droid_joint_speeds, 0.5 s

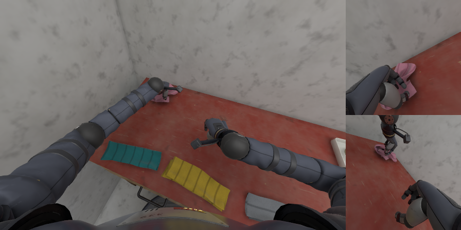R joints 27 49 -62 138 4 -85 69, 407 -150 905, 14 0 -99, 99 5 14, 22, tips 15 21 124, 16 72 125, 6 44 74, -10 40 66, -22 39 59. L joints 49 11 -56 67 20 -59 40, 679 41 852, 7 -2 -100, -99 14 -7, 0, tips 16 -36 123, 16 -58 124, 6 -44 73, -10 -40 65, -21 -39 59. Torso joints 744. Base. Head 0 54. Camera 123 0 1446, 58 0 -81, 0 -100 0

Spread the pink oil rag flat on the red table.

[0.00, 0.00, 0.00, 0.00, 0.00, 0.00, 0.00, 0.77, 0.000, 0.000, 0.000, 0.000, 0.000, 0.000, 0.000, 0.000, 0.000, 0.000, 0.000, 0.000, 0.000, 0.000, 0.000, 0.09, -0.19, 0.02, -0.33, -0.06, -0.04, 0.10, 0.90, -0.002, 0.024, 0.006, -0.003, -0.024, 0.006, 0.000, 0.000, 0.005, 0.000, 0.000, 0.005, 0.000, 0.000, 0.005, 0.000, 0.000, 0.000, 0.000, 0.00, 0.00]
